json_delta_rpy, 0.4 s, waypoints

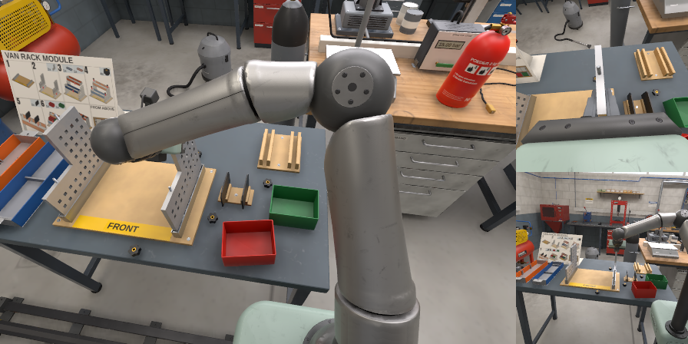R 434 432 236, 73 0 -68, 0 -100 0, 12. Base. Camera 8 161 681, 62 9 -78, 14 -99 0

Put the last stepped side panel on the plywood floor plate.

{"arm": {"position": {"x": 0.0, "y": -0.8, "z": -29.1}, "rotation": {"roll": -0.1, "pitch": 0.1, "yaw": 0.0}, "grip": 0.00}, "base": {"forward": 0.0, "left": 0.1, "turn_left": 0.0}}
